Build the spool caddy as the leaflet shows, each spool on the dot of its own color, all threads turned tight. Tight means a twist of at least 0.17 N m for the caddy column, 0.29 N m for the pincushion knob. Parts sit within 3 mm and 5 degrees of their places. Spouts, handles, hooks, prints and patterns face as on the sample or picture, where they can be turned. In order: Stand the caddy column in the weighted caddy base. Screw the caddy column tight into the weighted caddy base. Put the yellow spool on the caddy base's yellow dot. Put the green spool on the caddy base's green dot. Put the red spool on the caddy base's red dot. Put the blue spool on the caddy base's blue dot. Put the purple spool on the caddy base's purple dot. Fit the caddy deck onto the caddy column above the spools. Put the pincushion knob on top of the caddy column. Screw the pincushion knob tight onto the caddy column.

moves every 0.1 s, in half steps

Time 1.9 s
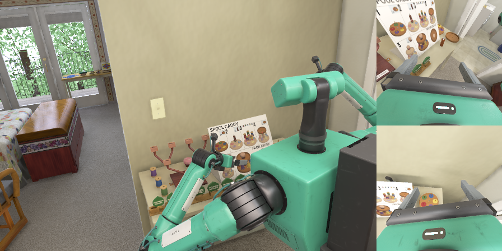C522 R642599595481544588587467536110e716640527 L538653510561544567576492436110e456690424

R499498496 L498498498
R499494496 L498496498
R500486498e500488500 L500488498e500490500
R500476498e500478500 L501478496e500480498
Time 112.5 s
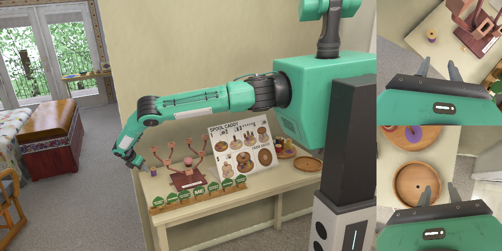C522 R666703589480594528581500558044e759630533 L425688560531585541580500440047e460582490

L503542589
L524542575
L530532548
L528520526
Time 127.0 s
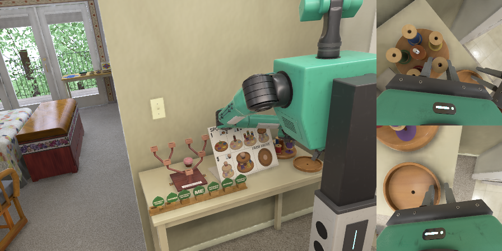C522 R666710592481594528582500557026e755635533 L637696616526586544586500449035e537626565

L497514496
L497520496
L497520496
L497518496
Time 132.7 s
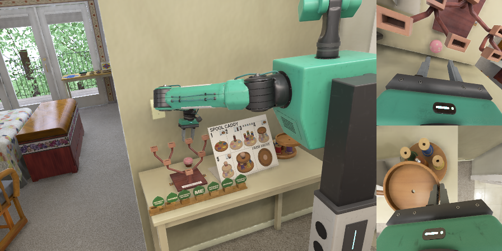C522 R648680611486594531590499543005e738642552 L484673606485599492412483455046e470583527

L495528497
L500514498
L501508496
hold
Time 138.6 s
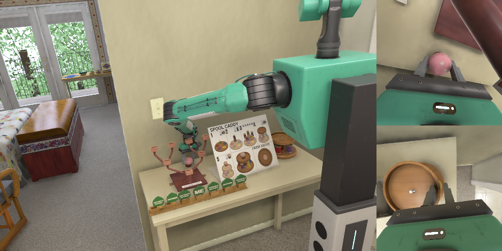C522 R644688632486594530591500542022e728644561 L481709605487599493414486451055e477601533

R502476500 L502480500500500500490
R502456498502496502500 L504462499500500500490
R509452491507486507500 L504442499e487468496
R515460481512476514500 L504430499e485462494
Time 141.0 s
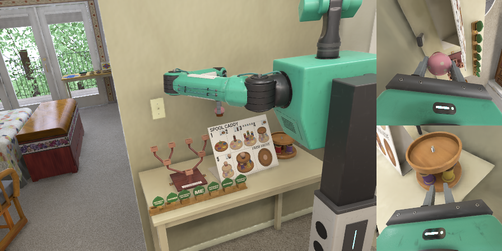C522 R652697617421556524529500596022e755631541 L536634612497599486486486402055e480570545

L598490519500462498500
L592490520500464498500
L558494511500476500500
hold
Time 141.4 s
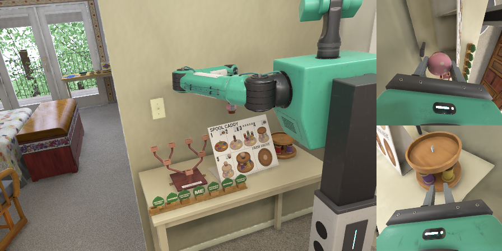C522 R652697617421556524529500596022e755631541 L551633616500599485507485401055e489570555

hold
hold
hold
hold
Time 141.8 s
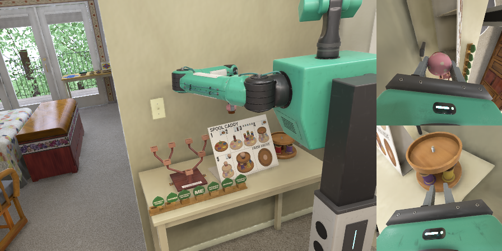C522 R652697617421556524529500596022e755631541 L551633616500599486507486401055e489570555

hold
L498500498
hold
hold
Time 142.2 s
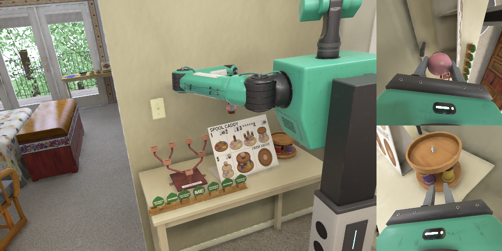C522 R652697617421556524529500596022e755631541 L551633616500599486507486401055e489570555

hold
hold
L539496506502484500500
L579494516502468500500
L601492523500460500500e563496553
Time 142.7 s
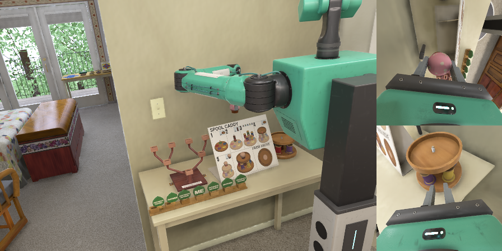C522 R652697617421556524529500596022e755631541 L558633618502599486518486403055e493571559

L601494525500460500500e569496554
L599494523502460500500e566498547
L596496522502460498500
L596498522502462498500
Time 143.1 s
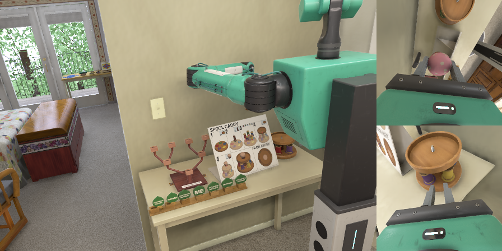C522 R652697617421556524529500596022e756631541 L580632624506599488546486412055e507570569

L596500522500462500500
L598506519500460500500
L598510517502460500500
L595518512502462500500
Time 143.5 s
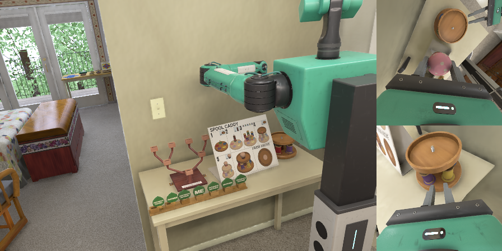C522 R652697617421556524529500596022e756631541 L601634629509599490569486429055e523571577

L590526506502462498500
L585538499502460498500
L576552492502460500500
L558568479500462500500
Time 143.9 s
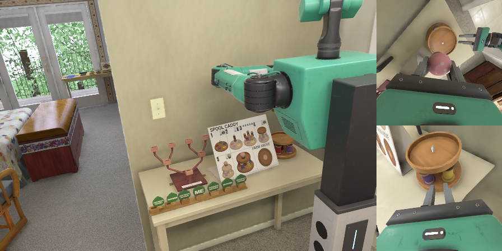C522 R652697617421556524529500596022e756631542 L619642629511599493586487451055e537576581

L538580470500462500500
L523588466502466498500
L517594467502474498500
L512594472500484500500
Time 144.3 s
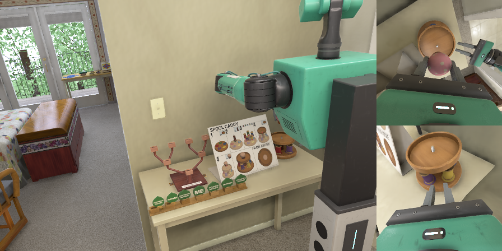C522 R652697617421556524529500596022e756631542 L626661623513599496595487474055e540586581

L509586480500494500500
L504564489
L501540492
L499520496
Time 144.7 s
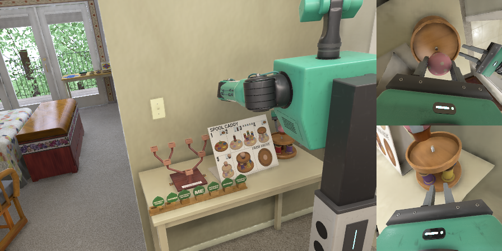C522 R652697617421556524529500596022e756631542 L628676621513599496596487476055e542594580

L497512496
L500506498
L500504498
L500502498
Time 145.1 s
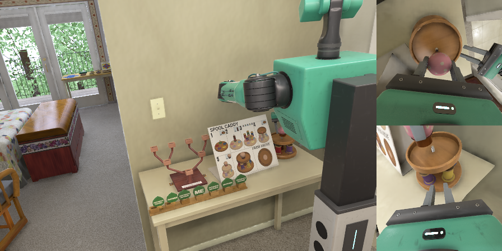C522 R652697617421556524529500596022e756631542 L628678621513599496596487476055e543595579

hold
hold
L497498496
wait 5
R497496496
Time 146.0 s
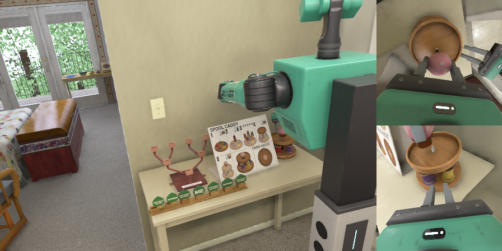C522 R652697617421556524529500596022e756631542 L628678621513599496596487476055e543595579

hold
R498498498
hold
R498498498
L498498502
L498504512
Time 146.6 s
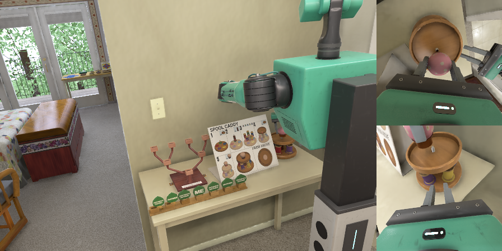C522 R652697617421556524529500596022e755631542 L628678621513599496596487476055e543596579

L499508518500502500500
L500508516
L501504508
L500504502
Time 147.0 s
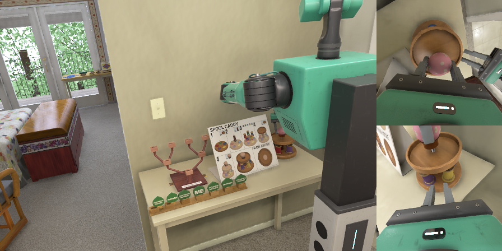C522 R652697617421556524529500596022e755631542 L628680625513599496596487475055e546597579

hold
L498502498
hold
hold
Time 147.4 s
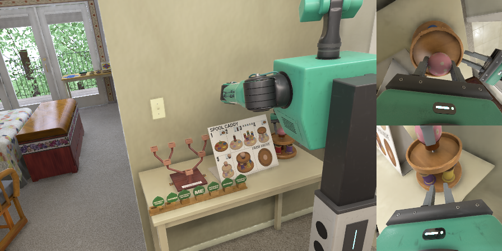C522 R652697617421556524529500596022e755631542 L628681625513599496596487475055e546597579

L499500496
hold
hold
hold
L498500498
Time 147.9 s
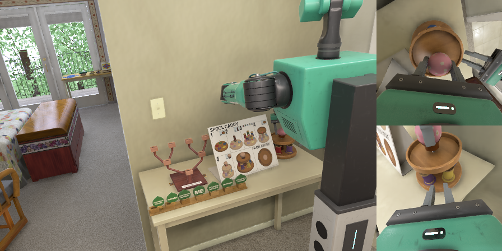C522 R652697617421556524529500596022e755631542 L628682625513599496596487475055e546598579

L500504498502500498500
L499508496
L497510496
L500510498
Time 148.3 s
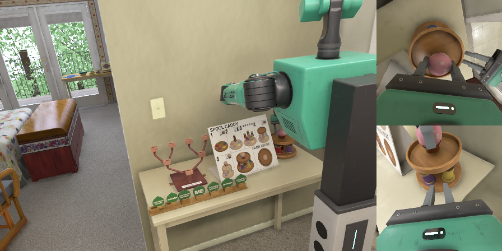C522 R652697617421556524529500596022e755631542 L628683625514599497596486475055e546599579

L500508498
L499508496
hold
hold
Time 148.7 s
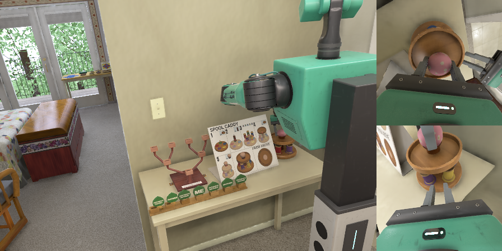C522 R652697617421556524529500596022e755631542 L628684625514599497596486475055e546599579

L499508496498500500511
hold
hold
hold
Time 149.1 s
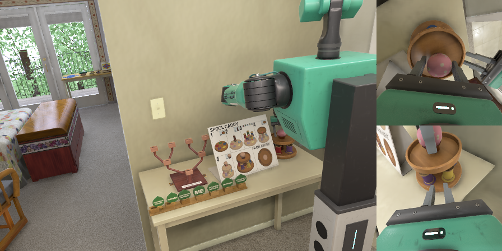C522 R652697617421556524529500596022e755631542 L628685625514599496596486475066e547600579

L497496496503500504500
L496498499506500511500
L498498498505500517500
L498496498505500517500
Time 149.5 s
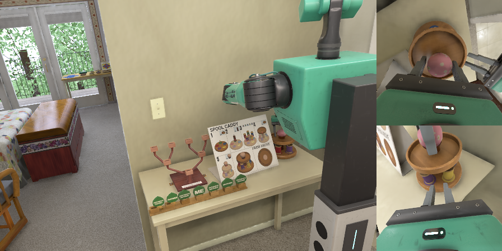C522 R652697617421556524529500596022e755631542 L628685625508600498596491475066e550598580

L498496498504500514500
hold
hold
hold
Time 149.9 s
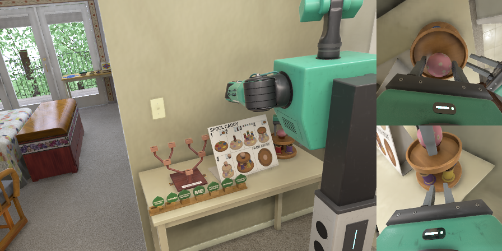C522 R652697617421556524529500596022e755631542 L628685625500600500597500475066e552597580

hold
R492504499500500500478 L500498498500500500481
R484510500 L499498496500506500500
R478514503500498500500 L499498496500542500500
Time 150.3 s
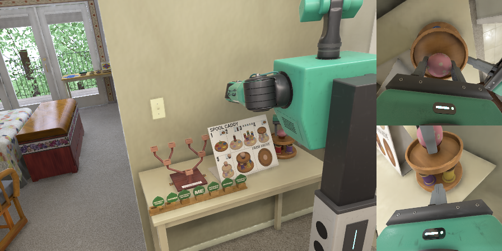C522 R650698617421556524529500596000e754632542 L628685625500600500596500474056e552597580

R478514503 L499498496502580500500e509490503
R480512503 L499498496502598500500
R480514501 L499498496502602500500
R484514500502500500500 L499498496500602502500
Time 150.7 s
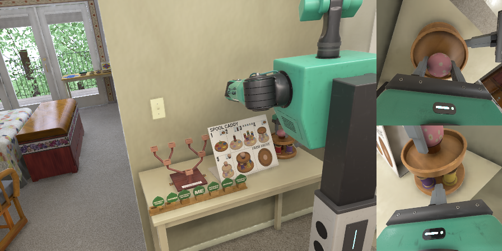C522 R646702618420556523528501596000e750636544 L627685625501600500561499421056e553595581

R486514500 L499498496502604502500
R492514499 L501498496502604502500
R496512499 L501498496502602500500
R498512498 L501498496502602500500
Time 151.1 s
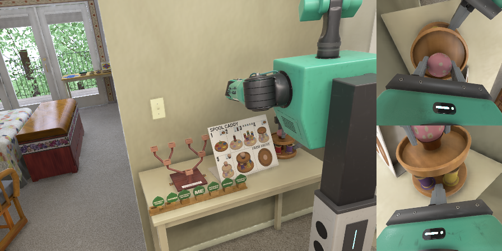C522 R644705619420556523528500596000e748638544 L627685625500600499491499400056e553594581

R500512498 L501498496502604500500
R499518496 L501498496504604499500
R501524494 L501498494502604500500
L501498494502602498500
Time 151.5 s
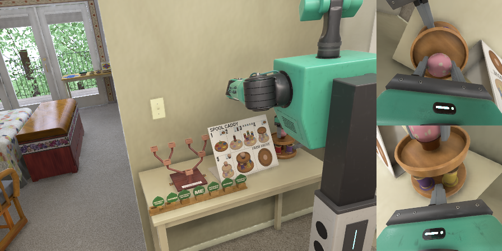C522 R644705620419554524528499596000e746640543 L627685625499600500425500434056e554593581

L501498494500604498500
L501498494500604500500
L501498494500602500500
L501498494500604500500
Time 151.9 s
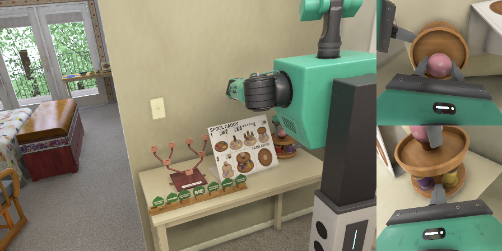C522 R644705620419553524528499596000e746640543 L628685625500600501400500493056e554593581

L499498494500604500500
L499498494500602500500
L499498494498596500500
L499498494498562502500
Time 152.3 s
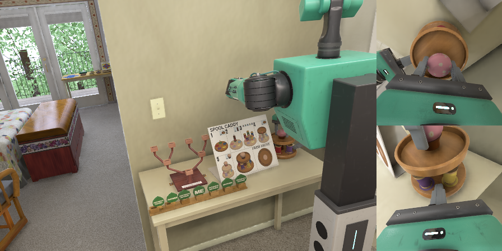C522 R644705620419553524528499596000e746640543 L628685625501600501428500569056e554593581

hold
L499498494500504500500
hold
hold
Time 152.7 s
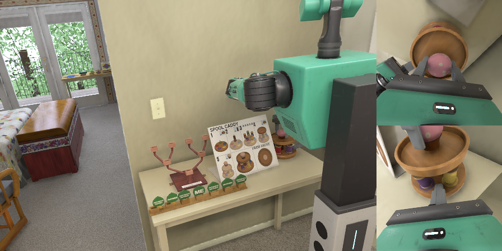C522 R644705620419553524528499596000e746640543 L628685625501600501436500577056e554593581

L499498494500498500510
hold
hold
hold
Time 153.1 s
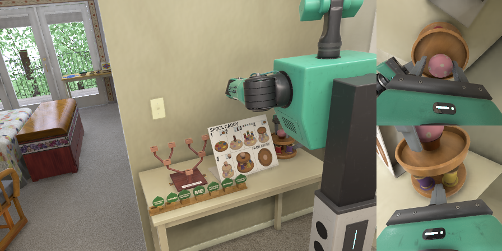C522 R644705619419553524528499596000e746640543 L628685624501600501436500576066e554593581

L496500501498492500500
L498500500498454500500
L498500500500414500500
L500498500500394500500
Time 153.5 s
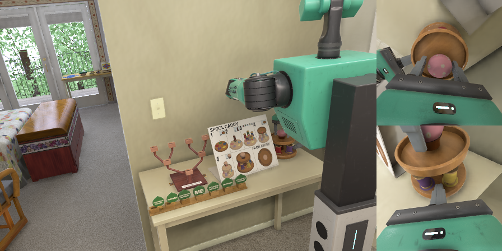C522 R644705620419553524528499596000e746640543 L628685625501600500415500553066e554593581

L500498500500388500500
L500498500500388498500
L498500498500388498500e500500500
L498500498498388498500
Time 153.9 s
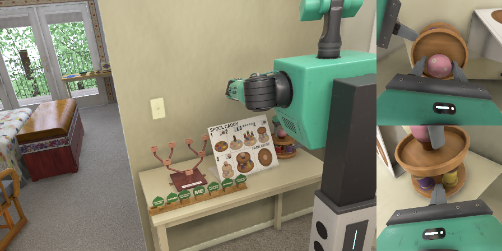C522 R644705620419553524528499596000e746640543 L628685625501600501401501484066e554593581

L500498500498388498500
L500500500500388500500
L498500500500388500500
L498500498500388498500
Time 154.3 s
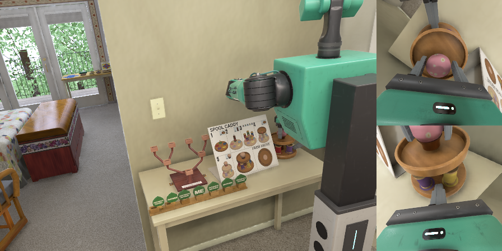C522 R644705620419553524528499596000e746640543 L628685625500600500453500412066e554594581

L498498498500388498500
L498498498500390500500
L500498500500390500500
L500500500500388498500
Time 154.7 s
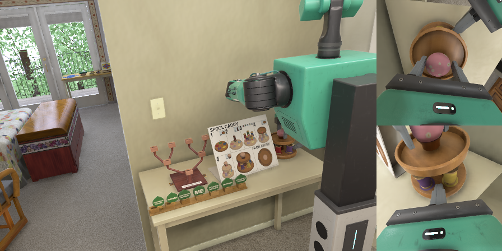C522 R644705620419553524528499596000e746640543 L628685625500600500532500405066e553595580

L498500500500388498500e500504500
L498500500498388498500
L500498500498388500500
L498498500500388500500
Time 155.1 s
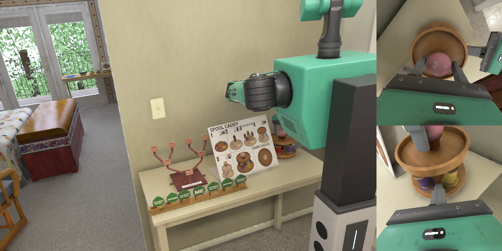C522 R644705620419553524528499596000e746640543 L628685625500600500591499459066e553596580

L498500498500388500500
L498500498500388498500
L500500498500388498500
L500500500500388500500
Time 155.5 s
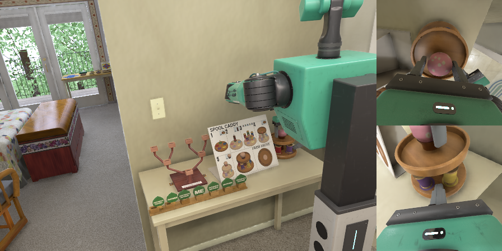C522 R644705620419553524528499596000e746640543 L628685625501600500596499529066e552598580

L500500500498390500500e506504499
L500498500498388498500
L498498500500396498500
L498500498500434500500
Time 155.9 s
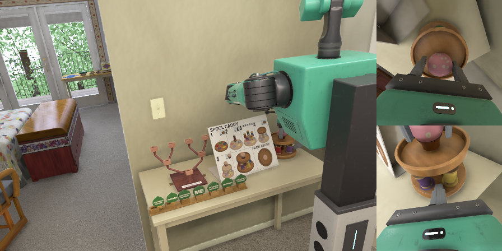C522 R644705620419553524528499596000e746640543 L628685625501600500537499593066e552599579

hold
L500500500500496500500
hold
hold
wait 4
